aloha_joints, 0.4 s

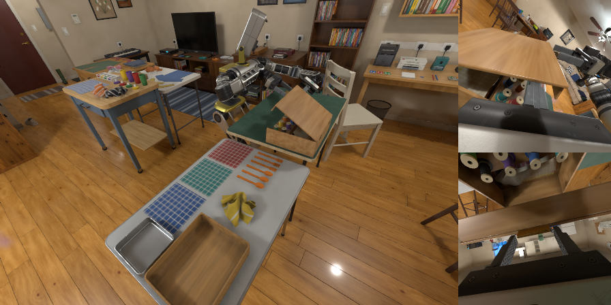R joints 103 52 -82 138 -134 87 82, 460 -149 278, 89 5 -45, -6 100 0, 74. L joints 70 38 -65 85 142 -55 -37, 497 10 217, -5 -98 -19, -85 -5 52, 0. Torso joints 293. Base. Camera 899 -1178 728, -52 57 -63, 78 63 -7
[1.219, 0.661, -1.133, 1.487, 2.473, -0.955, -0.647, 0.00, 1.802, 0.908, -1.433, 2.408, -2.337, 1.527, 1.431, 0.67, 0.293, 0.000, 0.000, 0.000]

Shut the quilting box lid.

[1.221, 0.659, -1.132, 1.486, 2.473, -0.952, -0.647, 0.01, 1.822, 0.896, -1.406, 2.364, -2.214, 1.538, 1.389, 0.67, 0.293, 0.000, 0.000, 0.000]
